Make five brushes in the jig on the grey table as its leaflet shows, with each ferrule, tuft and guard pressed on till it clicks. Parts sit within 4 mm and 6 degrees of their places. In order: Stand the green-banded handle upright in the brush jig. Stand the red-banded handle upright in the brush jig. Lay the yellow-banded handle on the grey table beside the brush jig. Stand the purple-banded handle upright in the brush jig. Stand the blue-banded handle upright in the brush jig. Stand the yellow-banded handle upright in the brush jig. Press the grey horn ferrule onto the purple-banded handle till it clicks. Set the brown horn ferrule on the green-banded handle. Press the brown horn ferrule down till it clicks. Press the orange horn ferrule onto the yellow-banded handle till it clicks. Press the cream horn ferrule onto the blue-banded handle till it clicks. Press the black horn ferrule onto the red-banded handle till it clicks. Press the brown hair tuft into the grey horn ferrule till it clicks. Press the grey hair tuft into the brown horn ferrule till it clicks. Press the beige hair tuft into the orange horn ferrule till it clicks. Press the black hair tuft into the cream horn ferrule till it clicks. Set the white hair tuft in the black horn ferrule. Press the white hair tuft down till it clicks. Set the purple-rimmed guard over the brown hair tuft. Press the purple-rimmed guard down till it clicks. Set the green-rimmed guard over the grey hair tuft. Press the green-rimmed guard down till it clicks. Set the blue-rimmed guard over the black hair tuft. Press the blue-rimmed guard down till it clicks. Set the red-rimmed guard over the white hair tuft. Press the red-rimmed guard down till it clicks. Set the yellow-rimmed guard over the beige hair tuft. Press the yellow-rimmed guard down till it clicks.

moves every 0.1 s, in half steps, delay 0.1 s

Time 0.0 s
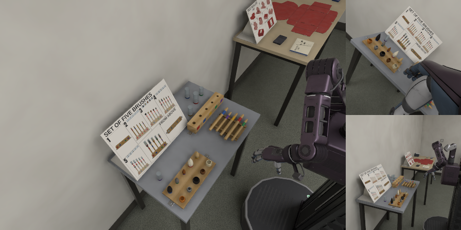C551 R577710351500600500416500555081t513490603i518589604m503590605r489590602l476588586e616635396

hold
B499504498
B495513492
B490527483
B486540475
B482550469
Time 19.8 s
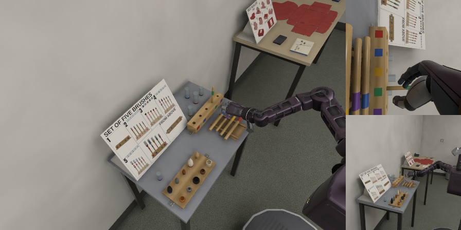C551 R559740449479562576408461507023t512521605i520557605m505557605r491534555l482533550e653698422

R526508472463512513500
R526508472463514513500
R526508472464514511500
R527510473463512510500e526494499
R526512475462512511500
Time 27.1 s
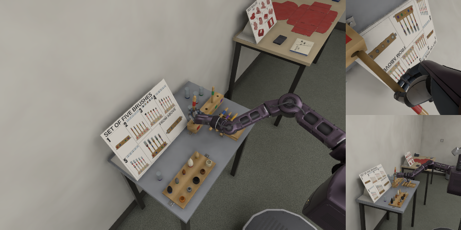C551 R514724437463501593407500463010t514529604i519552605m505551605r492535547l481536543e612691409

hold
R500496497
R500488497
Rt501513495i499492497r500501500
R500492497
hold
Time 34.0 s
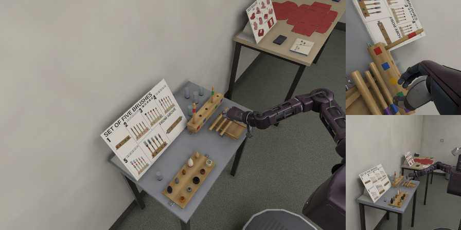C551 R560745439478587545417459539023t512522605i520556605m506557606r492534555l482533550e654700422

R540518517464512511500
R534522515468512509500
R523522512473510510500
R511518508480508507500
R504512505486504505500
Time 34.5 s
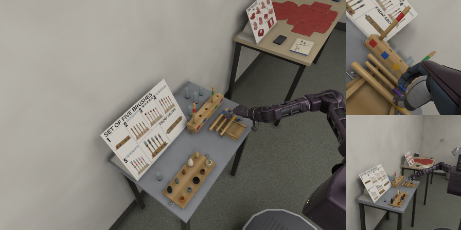C551 R567751442473593523425465556023t512522605i520556605m506557606r492534555l482533550e662703422

R502506501
hold
hold
hold
R493516502
R491532506e483514500
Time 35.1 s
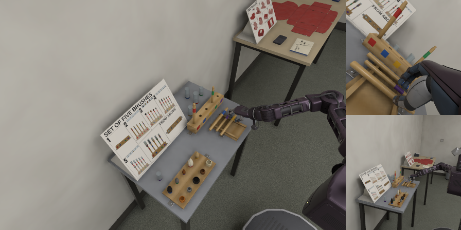C551 R567752442472594521426465558023t512522605i520556605m506557606r492534555l482533550e662704422

R488536506e483514500
R492528504
R496516502
hold
hold
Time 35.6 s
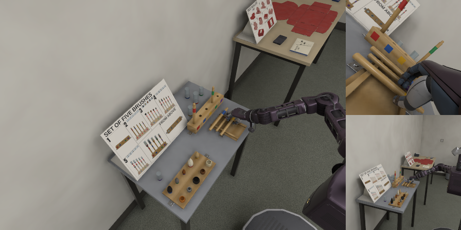C551 R565759444473594521426466558023t512522605i520556605m506557606r492534555l482533550e660706421

Rt501505500i500496501m500494500
hold
R500500497t500505500i500495500m500494500
Rt500505500i500493500m500494500
Rt500505500i500493500m500494500
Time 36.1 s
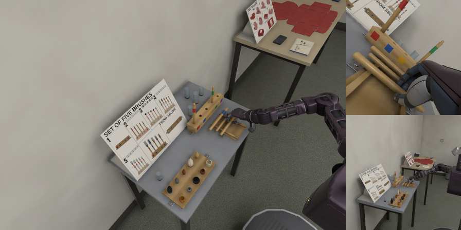C551 R565759444472594521426465558013t513526605i520552606m506552606r492534555l482533550e660706421

Rt500501499i500497499m500498499
Rt501506498i499497498m499497498
Rt501512495i499495497m499495496r500500498l500500498
R498498499t502516495i499494498m499493497l501500498
R498486499i499494498r500500497
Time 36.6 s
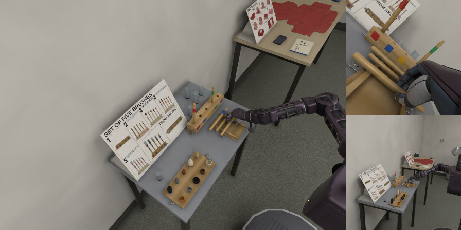C551 R565759444472594521426465558010t513528604i520550605m505550605r492534554l482533549e660706421

R498470499504500498500l501500498
R497460498513498492500t501513496i498493498m500493497r500500498
R494458498524496488500i498493497r500500498l500500498
R487458498530494483500
R482454501534494481500r500500498l500500498
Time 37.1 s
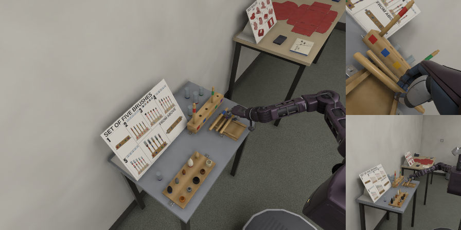C551 R564750444479592533422464551009t513528604i519550605m505550605r492534551l483533546e657702422

R476452505537492480500e466466502
R475456507537492480500r500500498l500500498
R471458509537492480500
R470462507537494480500
R468462509537494480500r499501499l500501499
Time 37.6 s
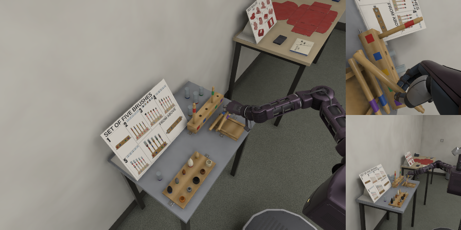C551 R559740447490582557414464536009t513528604i519549605m505550605r492534549l482533544e650696422

R467464511537492480500
R466464512537492480500
R466466512537492480500e457478491
R464468511537492480500t501514495r500501499l500501499e456480489
R466470512536494482500e457480488
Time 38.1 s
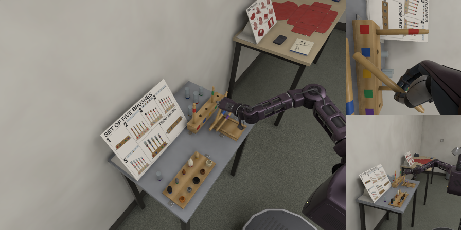C551 R550731451498560580406471519009t513528604i519549605m505550605r491535548l482534543e639691420

R465470514536494482500
R462470514537492480500
R462474514537492480500
R462476514537492480500
R461478516536492482500
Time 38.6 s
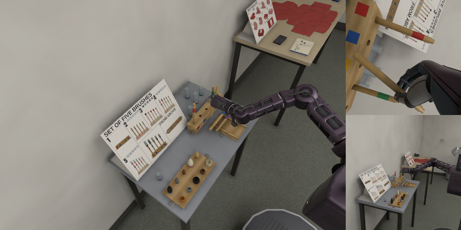C551 R540723457500530596401485505009t512528604i519550605m505550605r491535547l482535543e626688416

R459482515536492482500
R465496514532494484500
R473508510526494485500
R484512505520496490500
R493512500512496494500e488504493
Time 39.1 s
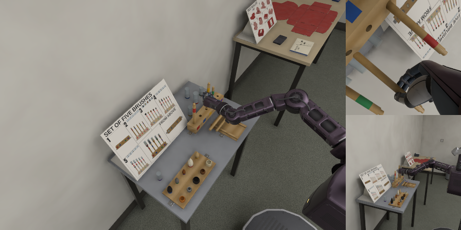C551 R532722460497505600400498497009t512528604i519550605m505550605r491535547l482535543e618691413

R498508499507498498500e492504497
hold
hold
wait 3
R502498497
hold
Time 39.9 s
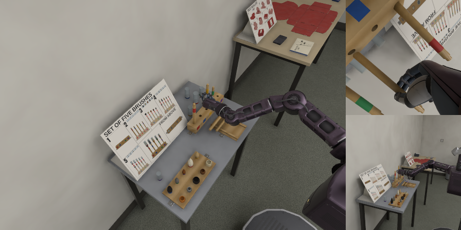C551 R532723460496502600400500496009t512528604i519550605m505550605r491535547l482535543e617691413

Rt500513495i500494498r500501500
hold
hold
R501502496503500500500
R499506494506500499500
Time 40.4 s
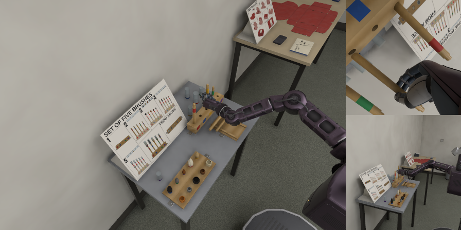C551 R532723460496502600400499496009t512528604i520549605m505550605r492536547l482535543e617691413

R499512494
R498514496
hold
hold
R501502498t503513496m499492496
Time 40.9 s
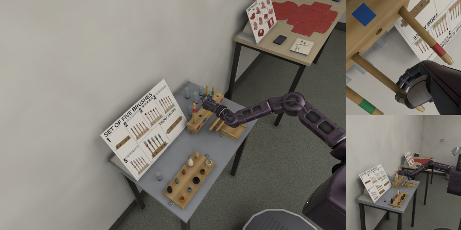C551 R532725460496499600400500496009t511528604i520549605m505550605r492536547l482535543e617693412

hold
hold
R501494498
R501488498
R501486498
hold
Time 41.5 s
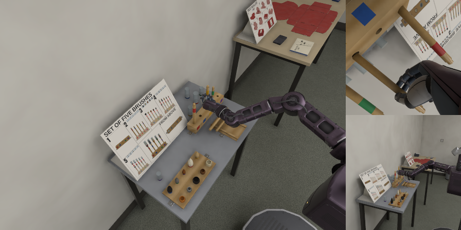C551 R532724460496500600400500496009t511528604i520549605m504549605r492536547l482535543e617692413

hold
R500498497
Rt503514495m500493497
R500500497498500499500
R498500496496500499500
R498504496496500499500
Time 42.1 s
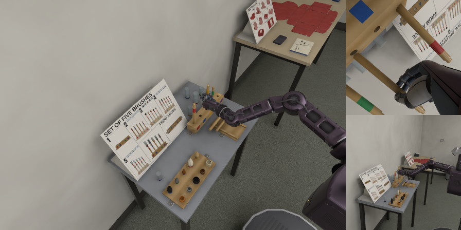C551 R532724460497500600400500497009t512528604i520549605m505549605r492536547l482535543e617692413

R498510496
R500512497
R500506497
hold
hold
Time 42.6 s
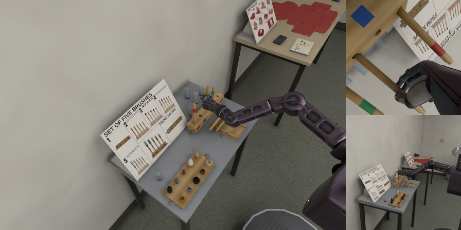C551 R532725460497502600400500497009t512528604i520549605m505549605r492536547l482535543e617693412

R500496497
R500490497
R501488498
hold
hold
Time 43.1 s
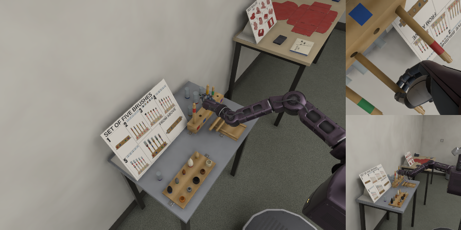C551 R532724460497502600400501497009t512528604i521549605m505549605r492536547l482535543e617692413

hold
R500500497500500497500t503513496i498493498
R500502497502500494500
R500504497
R500506497
R500508497
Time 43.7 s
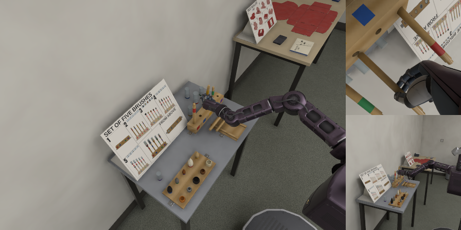C551 R532725460497501600400503497009t513528604i520550605m505548605r492536547l482535543e617692412

R500506497
R500506497498500499500
hold
Rt501513496m500495498
Rm500498499
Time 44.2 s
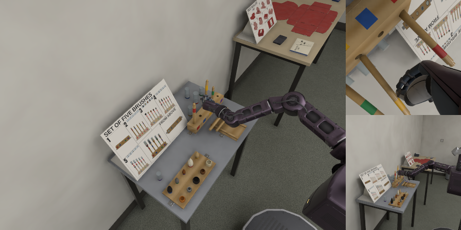C551 R532726460497502600400504496000t514537601i519545604m504543603r492536547l482535543e617693412

Rt500505498i500497499
Rt499496503i501499501m501500502r500498508l501498508
Rm501500503
Rt499497502i500498501r500498507
Rt499502501i500496500m500498501l500500502
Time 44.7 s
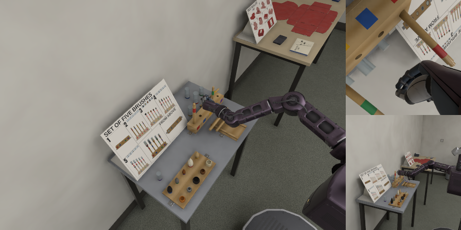C551 R532726460497502600400504496000t513534604i520545605m505544605r492534555l482533550e617693412

Rt500504499i499498499m500498499
Rt501510497i499495498m499495497r500500498l500500498
Rt501513495i498494498m499493497
R502498494498502503500t501507497i499498499m500498498e495490496
R503498490491502506500t500495500i501506500m501508500r500500501l500500501e500492500
R506498482484504508500t500486501i501514501m501515501e509496504
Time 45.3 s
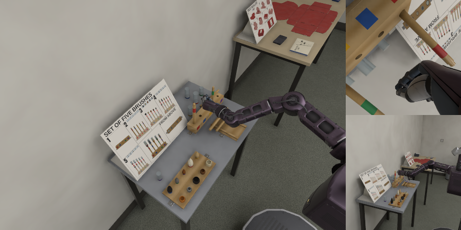C551 R532726460497503600400503497000t513537604i520543605m505541605r492534553l482533549e617692412

R513504480479504512500t500485501i501513500m500514501r500500502e514498508
R521508478472506517500i500509500
R525510479466508519500
R530512480463508520500
R530514483466508519500
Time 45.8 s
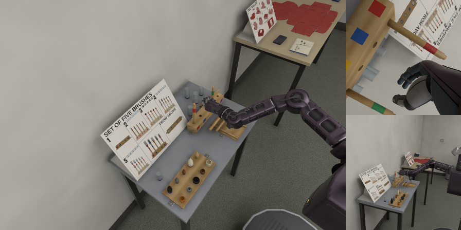C551 R537729455500526596401490503023t513522605i520557605m505557605r492534555l482533550e623691415

R531516485465508521500
R531516488465508521500e535500513
R533516489465508521500e539504514
R533516489464508518500e542508514
R532518491464508518500e540512513
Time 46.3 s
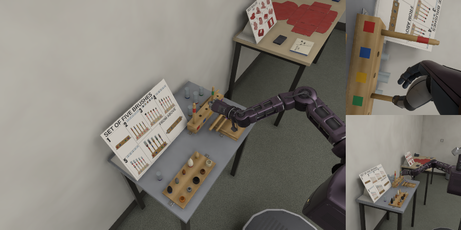C551 R544733452499552586404476514023t513521605i520557605m505557605r492534555l482533550e630692418

R532518491466508519500e542508511
R533520492465508521500
R532520494465508521500
R532520494463508520500
R531522495464508518500
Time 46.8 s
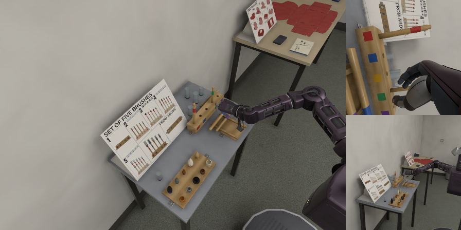C551 R553740449492577563411466531023t513521605i520557605m505557605r492534555l482533550e643696421

R531524495466508519500
R530526497465508521500
R527526497465508521500
R524528498466508519500
R518530499468506516500e530510500
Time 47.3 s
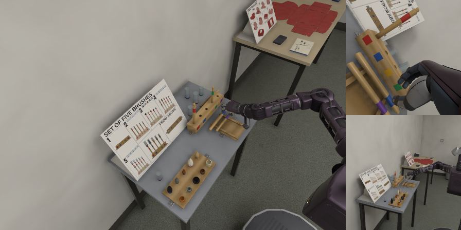C551 R560746448481591538420463548023t513521605i520557605m505557605r492534555l482533550e654701422

R512526501474506515500
R504518501482504511500
R502512501487504508500
R500506500
hold
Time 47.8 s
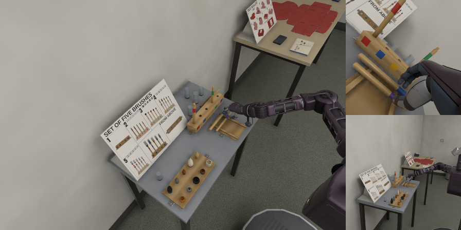C551 R562752448473594521426466558023t513521605i520557605m505557605r492534555l482533550e657703422

hold
R494514501
R489530504
R489536504
R492526504500500500500
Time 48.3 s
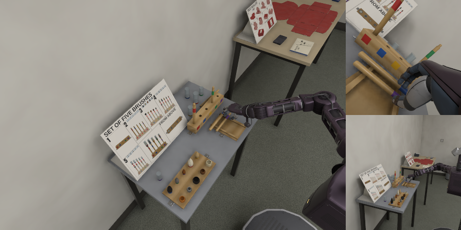C551 R560756449473594521426466558023t513521605i520557605m505557605r492534555l482533550e654706422

R494514501
R498504499
hold
Rt500506500i500495500m500495500
hold
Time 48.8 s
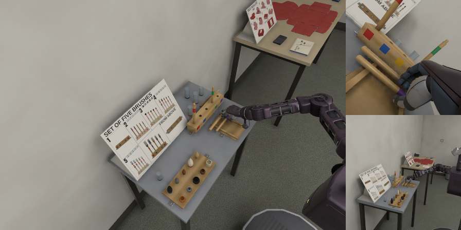C551 R559759450473594521426466558023t513521605i520557605m505557605r492534555l482533550e654707422

R498500499m500495500
Rt500505500i500495500m500494500
Rt499505500i500495500m500494500
Rt499505500i500495500m500494500
Rt500503499i499499500m500498499
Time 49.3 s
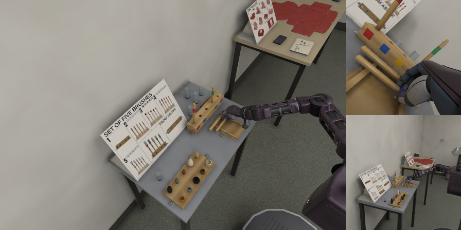C551 R559759450473594521426466558009t513528605i521549606m506549607r492534555l482533550e653707422

Rt501509497i499497498m500496497r500500499l500500499
Rt502514495i498495498m499493496r500500497l500500498
Rt502515494i499493497m499492496l501500498
R501496498t501515495l501500498
R501484498t501514495i499492497m500492496r500500498l501501498
R500472497503498500500r500500498
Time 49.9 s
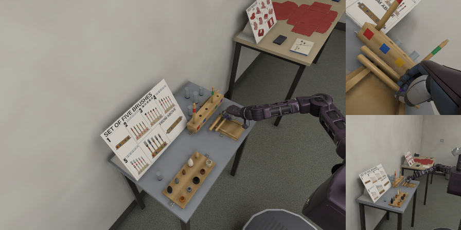C551 R559759450473594521426466558007t513530604i520549605m505549605r492534553l483533548e654707422

R500464497514494498500r500500498l500500498
R498464499524490495500
R499462502533486492500m499492497r500500498l500500498
R498460506536484492500
R497458510537484490500e502478501
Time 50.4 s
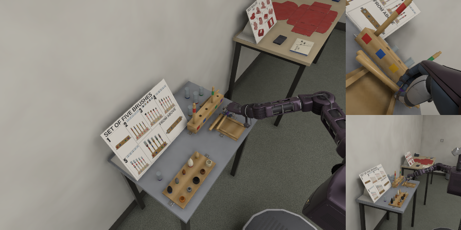C551 R559751451474591532422461548007t513530604i520549605m506549605r492533550l482533545e655704422

R498460513537484490500r500501498l500501499e502478501
R495462516537482490500
R496466519536482492500
R498466523538484493500
R498468523538484493500
